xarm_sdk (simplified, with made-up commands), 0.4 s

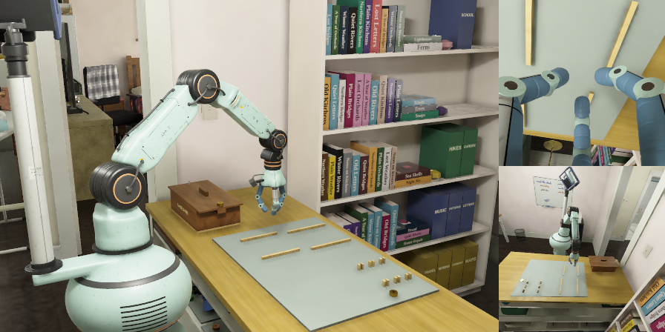R 130 -552 940, 0 1 -100, 97 -26 0, 31, tips 0 -24 146, 20 12 147, -20 12 147. Base. Camera -1361 248 1586, 87 -41 -28, -43 -90 -1
arm.set_servo_cartesian([129.6, -552.3, 940.3, -179.8, -0.5, 74.8])
arm.set_gripper_position(188)
arm.move_thumb(0.0, -23.9, 146.2)
arm.move_index(20.4, 12.2, 147.1)
arm.move_middle(-20.0, 12.0, 146.5)
base.move(0.0, 0.0, 0.0)

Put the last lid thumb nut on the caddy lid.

arm.set_servo_cartesian([37.8, -602.9, 942.0, -179.8, -0.3, 77.1])
arm.set_gripper_position(186)
arm.move_thumb(0.0, -23.8, 146.5)
arm.move_index(20.1, 12.1, 147.0)
arm.move_middle(-19.9, 12.1, 146.5)
